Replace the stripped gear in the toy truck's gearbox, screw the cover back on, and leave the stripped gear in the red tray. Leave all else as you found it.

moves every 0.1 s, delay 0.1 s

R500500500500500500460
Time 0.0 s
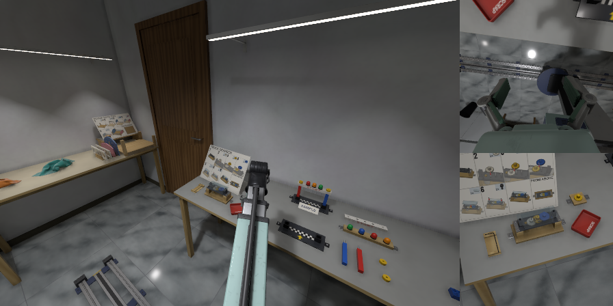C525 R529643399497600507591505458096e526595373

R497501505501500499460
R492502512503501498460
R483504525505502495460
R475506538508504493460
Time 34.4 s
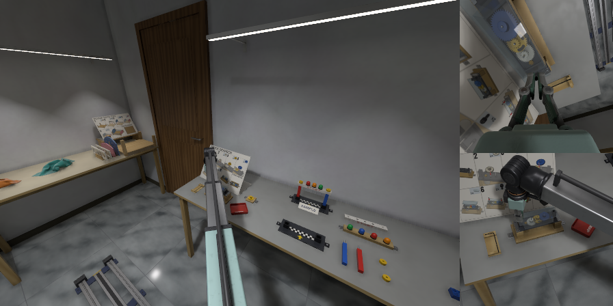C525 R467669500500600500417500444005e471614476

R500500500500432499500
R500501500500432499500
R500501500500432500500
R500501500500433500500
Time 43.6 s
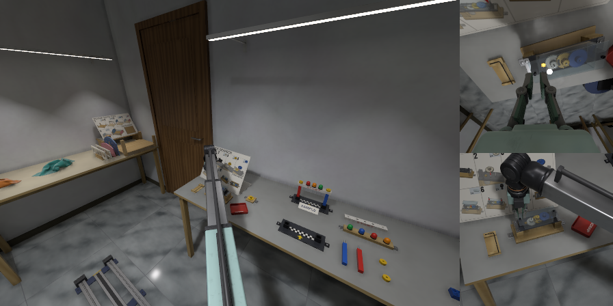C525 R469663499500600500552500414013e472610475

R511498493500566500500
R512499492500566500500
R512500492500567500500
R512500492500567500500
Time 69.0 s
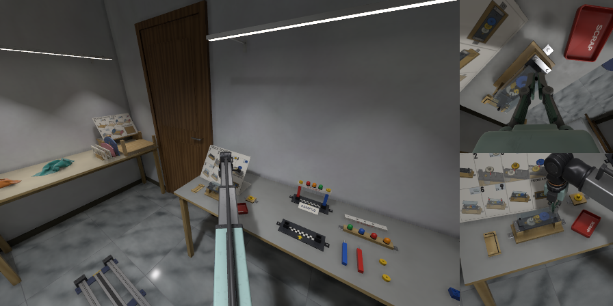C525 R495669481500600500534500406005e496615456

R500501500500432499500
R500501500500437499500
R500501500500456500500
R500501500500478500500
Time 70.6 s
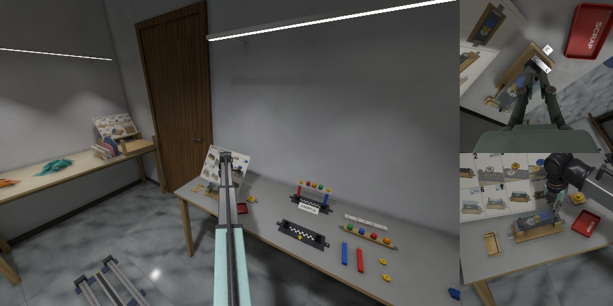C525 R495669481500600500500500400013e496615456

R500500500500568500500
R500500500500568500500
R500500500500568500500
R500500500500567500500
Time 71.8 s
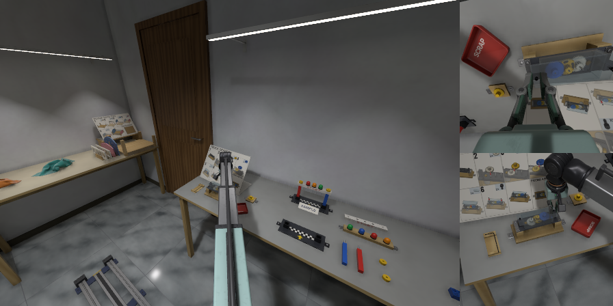C525 R495669481500600500439500579013e496615457

R500500500500568500500
R500500500500568500500
R500500500500568500500
R500500500500567500500
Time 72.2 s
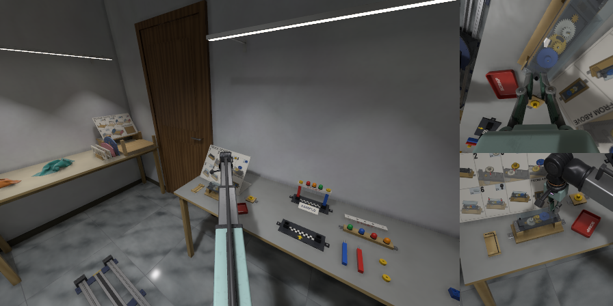C525 R495669481500600500517500598013e496615456

R500500500500567500500
R500500500500567500500
R500500500500564500500
R500500500500545500500
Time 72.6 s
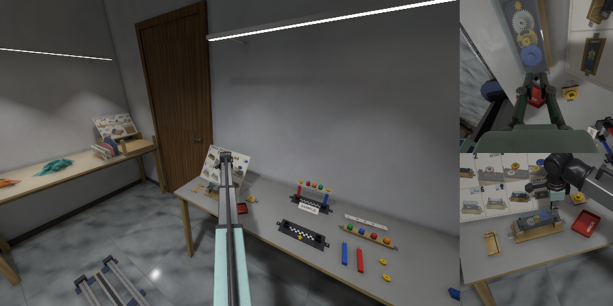C525 R495669481500600500578500562013e496615456

R500500500500519500487
R500500500500484500500
R500500500500456500500
R500500500500439500500
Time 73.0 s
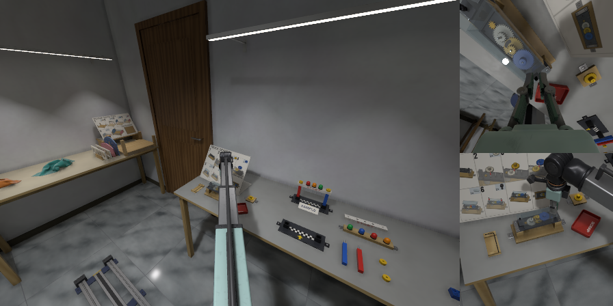C525 R495669481500600500591500541006e496615457

R500500500500433500500
R500500500500433500500
R500500500500433500500
R500500500500433500500
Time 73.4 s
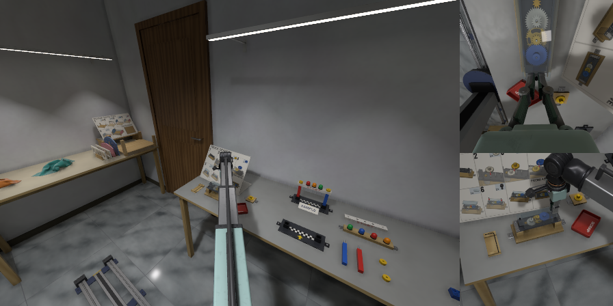C525 R495669481500600500543500590005e496615456

R500500500500432500500
R500500500500432500500
R500500500500432500500
R500500500500433500500
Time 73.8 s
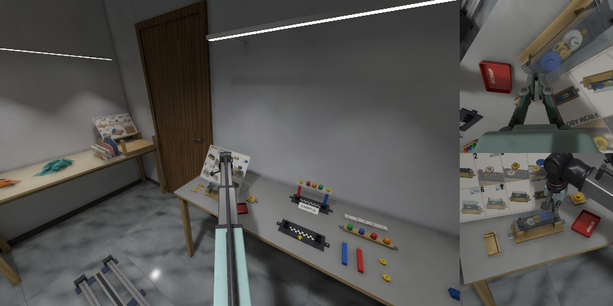C525 R495669481500600500453500588005e496615456

R500500500500433500500
R500500500500433500500
R500500500500432500500
R500500500500432500500
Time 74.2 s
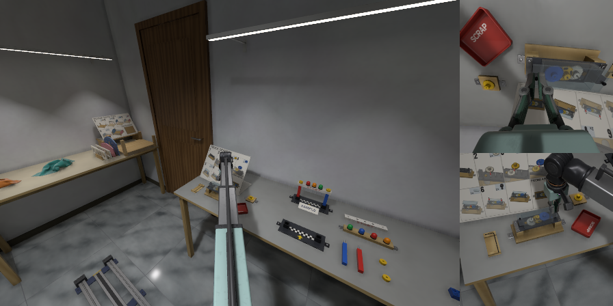C525 R495669481500600500403500526005e496615456

R500500500500432500500
R500500500500433500500
R500501500500433500500
R500501500500433500500
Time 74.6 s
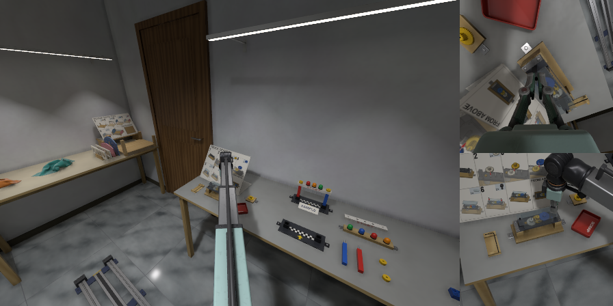C525 R495669481500600500416500446005e496615456

R500501500500432500500
R500501500500432500500
R500501500500432500500
R500501500501433500500
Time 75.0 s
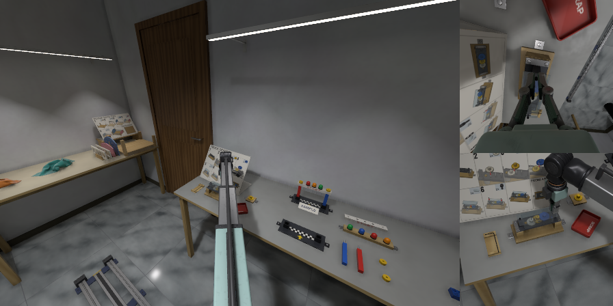C525 R495669481500600500483500401005e496615457

R500501500501433500500
R500501500501433500500
R500501500500432499500
R500501500500432499500
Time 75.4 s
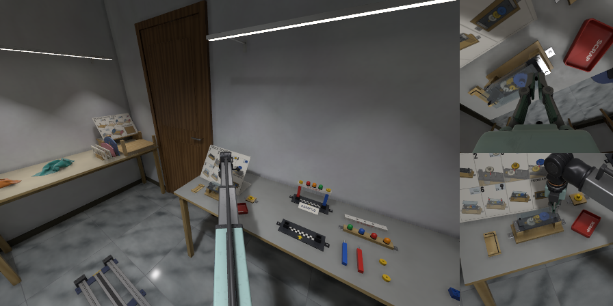C525 R495669481500600500553500415005e496615456

R500501500500436500500
R500501500500456500500
R500501500500478500500
R500501500500493500500
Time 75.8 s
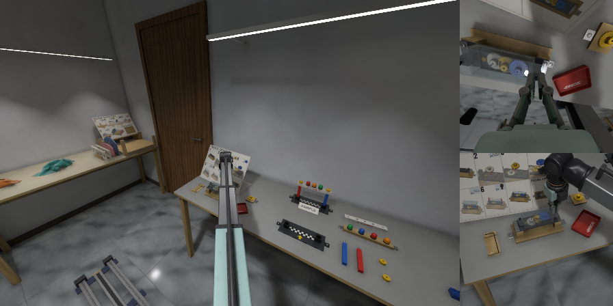C525 R495669481500600500597500474005e496615456

hold
hold
R500501500500523500510
R500501500500547500507
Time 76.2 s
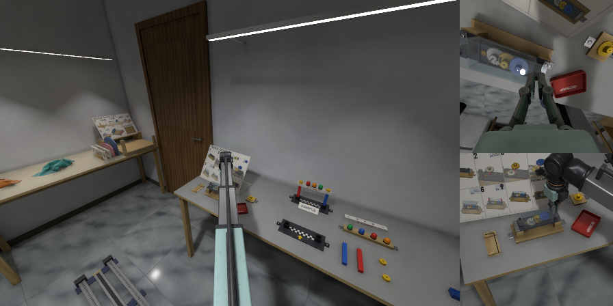C525 R495669481500600500598500480005e496615456

R500501500500563500500
R500500500500567500500
R500500500500567500500
R500500500500568500500
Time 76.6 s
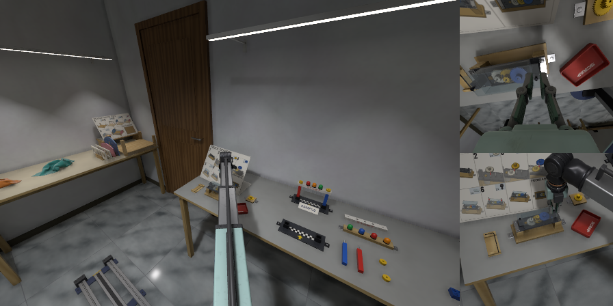C525 R495669481500600500567500425013e496615456

R500500500500568500500
R500500500500568500500
R500500501500567500500
R500500501500567500500
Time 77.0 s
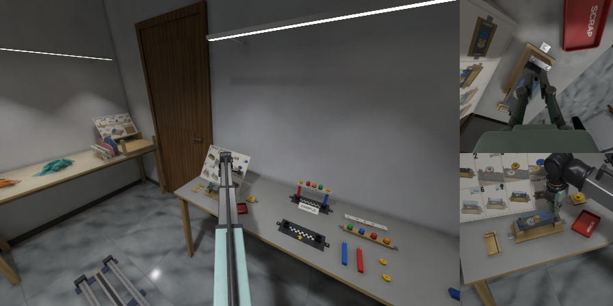C525 R495669481500600500490500401013e496615456

R500500500500567500500
R500500500500568500500
R500500500500568500500
R500500500500568500500
